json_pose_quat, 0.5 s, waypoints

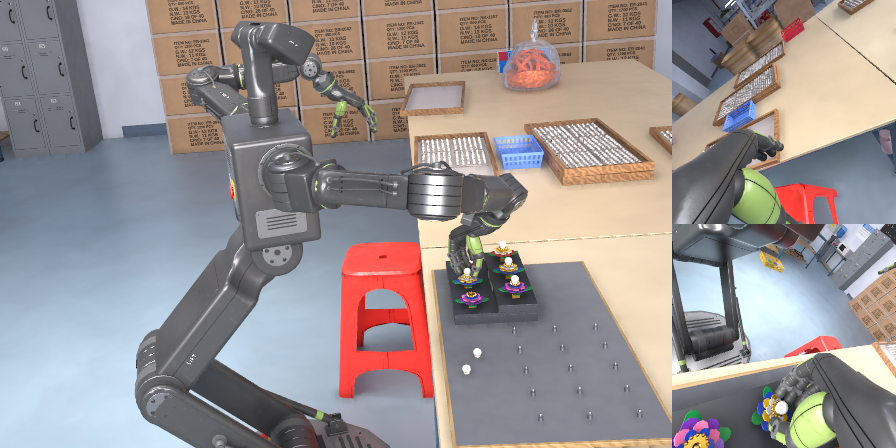R 404 -187 72, 0 -1 -100, -46 89 -1, 23, tips 15 28 124, 21 66 126, 4 66 125, -12 67 122, -28 69 110. L 314 456 254, 0 0 -100, -100 0 0, 96, tips 15 12 123, 21 -106 124, 4 -106 125, -13 -107 122, -28 -104 102. Base. Camera -154 -1725 815, 17 92 -35, 97 -21 -9
{"right": {"position": [0.404, -0.187, 0.072], "rotation": [0.001, 0.238, -0.971, 0.005], "gripper": 0.023, "thumb": [0.015, 0.028, 0.124], "index": [0.021, 0.066, 0.126], "middle": [0.004, 0.066, 0.125], "ring": [-0.012, 0.067, 0.122], "little": [-0.028, 0.069, 0.110]}, "left": {"position": [0.314, 0.456, 0.254], "rotation": [0.000, 0.707, -0.707, 0.000], "gripper": 0.096, "thumb": [0.015, 0.012, 0.123], "index": [0.021, -0.106, 0.124], "middle": [0.004, -0.106, 0.125], "ring": [-0.013, -0.107, 0.122], "little": [-0.028, -0.104, 0.102]}, "base": [0.000, 0.000, 0.000]}

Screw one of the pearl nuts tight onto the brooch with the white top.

{"right": {"position": [0.406, -0.187, 0.073], "rotation": [0.003, 0.714, -0.700, 0.004], "gripper": 0.024, "thumb": [0.015, 0.027, 0.125], "index": [0.021, 0.066, 0.125]}, "left": {"position": [0.315, 0.457, 0.253]}}
